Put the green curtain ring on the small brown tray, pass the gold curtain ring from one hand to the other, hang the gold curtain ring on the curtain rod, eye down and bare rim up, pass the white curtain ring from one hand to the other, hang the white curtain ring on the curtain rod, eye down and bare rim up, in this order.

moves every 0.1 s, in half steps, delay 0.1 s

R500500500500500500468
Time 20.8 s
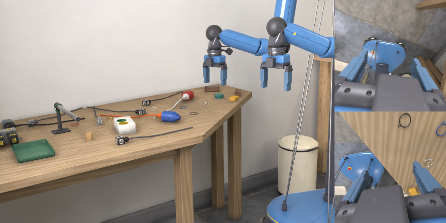C516 R550611757500600500433500574094e627571767 L599599667500600500433500574094e673564682

R491496504502506502500
R477492511503512505500
R460486522503522507500
R446482529504530511500
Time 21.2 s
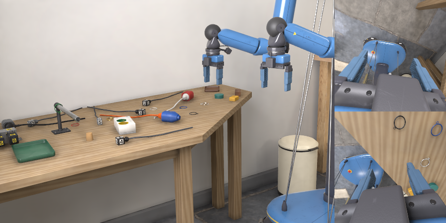C516 R546610759498600501438498579063e625571767 L599599667500600500433500574094e673564682

R440480532505534513500
R438478531508534512500
R437478533508534512500
R439478534505534513500
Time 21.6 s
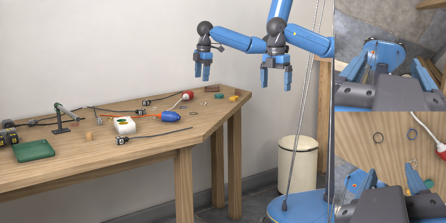C516 R531605767489599508464488593062e614569767 L599599667500600500433500574094e673564682

R440478532505534513500
R440478532507534514500
R439478534507532514500
R439476534505532513500
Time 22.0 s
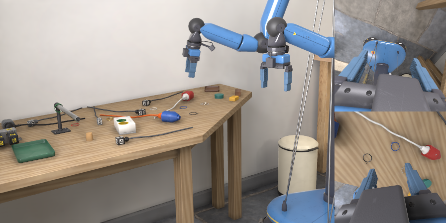C516 R518600774482597517491482598062e605566767 L599599667500600500433500574094e673564682

R439476534503534515500
R438478531502534517500
R438478531502532519500
R440476532502532519500
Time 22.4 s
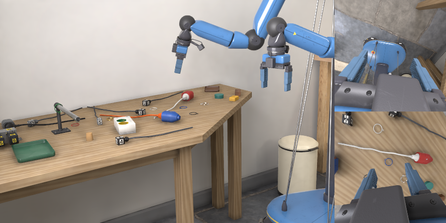C516 R504595781476594524518480596062e595562768 L599599667500600500433500574094e673564682

R439476534500532518500
R440476532500530520500
R440478532500530520500
R440478532500530520500
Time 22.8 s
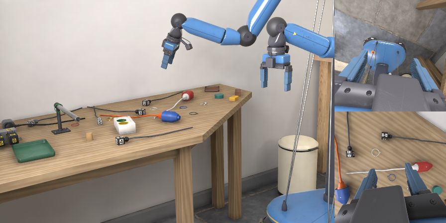C516 R490590789469590530543485589062e586557769 L599599667500600500433500574094e673564682

R439476534500530520500
R440476532500530520500
R442476530500530520500
R446478529500528520500
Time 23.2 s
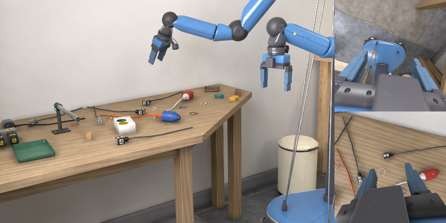C516 R477585796464585538565493576062e577550771 L599599667500600500433500574094e673564682

R456482525499522516500
R469486518500516510500
R484492509501508506500
R495496503
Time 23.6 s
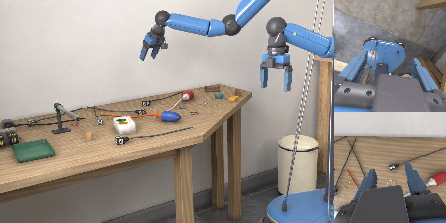C516 R470583800462582543574499567062e571545771 L598599667500600500433500574094e673564682

R500498500500500502500
hold
hold
hold
B502501500
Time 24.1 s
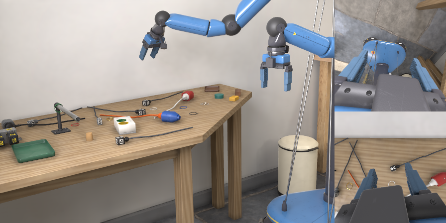C516 R469583800461582542574500567062e571545772 L599599667500600500433500574094e673564682

B504501499
B506502499
B507502499
B509503498
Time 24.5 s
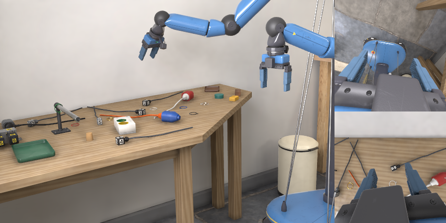C516 R468582799461582542574500567062e570545770 L597599665500600500433500575094e672564679

B511504498
B513505498
B515505498
B517505497
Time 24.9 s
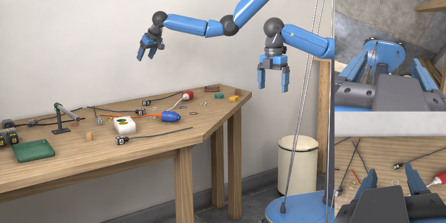C516 R466582795462582543575500566062e567545765 L594599660500600500434500575094e669564674

B518505497
B520506496
B521507496
B523507496
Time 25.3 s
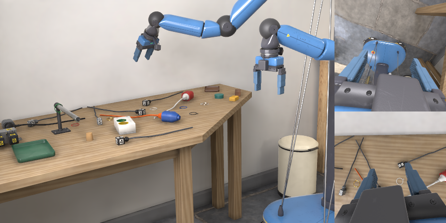C516 R462583790462582543576500566062e563545759 L588599654500600500435500576094e663564667

B524508496
B526509496
B527509495
B529509495
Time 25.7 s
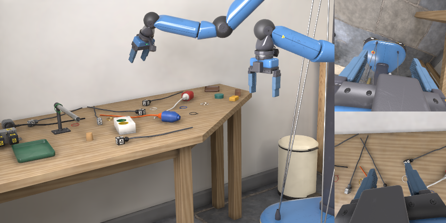C516 R457582782463582544576500565062e557545750 L581599645500600500436500577094e656564657

B530509495
B531509495
B531510494
B533511494
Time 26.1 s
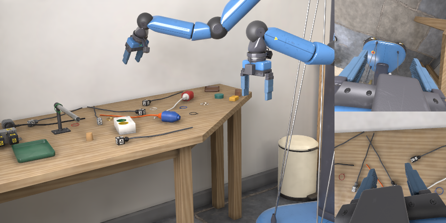C516 R451583775463582544577500563062e552545743 L573599636500600500437500577094e650564648

B534511494
B535511494
B535511494
B536511494
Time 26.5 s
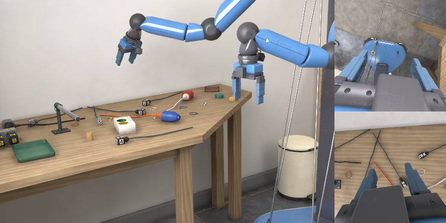C516 R442582764464582545579500562062e542545729 L562599622500600500438500579094e637564632

B536512494
B537512494
B538512493
B538512493
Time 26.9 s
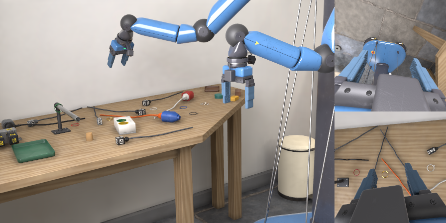C516 R434582754465582546580500560062e533545717 L551599610500600500440500580094e626564618

B538512494
B538512494
B538512493
B538512493
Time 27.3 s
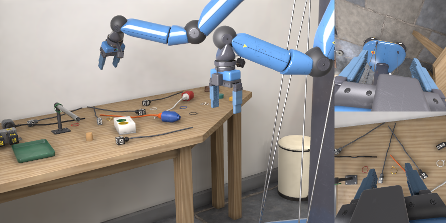C516 R425583744466582546581500559062e523545705 L539599598500600500442500581094e615564604

B538512494
B538512494
B538512493
B537512493
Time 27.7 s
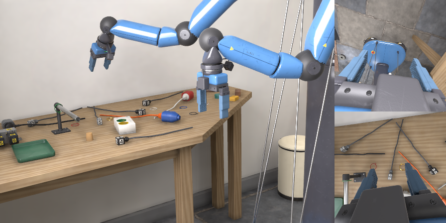C516 R416582734467582547582500557062e514545693 L527599585500600500443500582094e603564590

B536512494
B536512494
B536511494
B534511494
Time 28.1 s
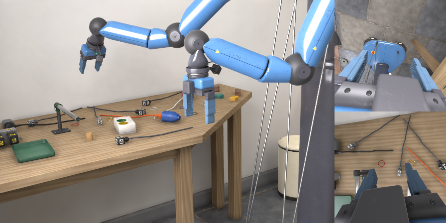C516 R408582725468582548583500555062e504545682 L516599574500600500445500583094e592564578

B533511494
B533511494
L502498500 B532510495
B530509495
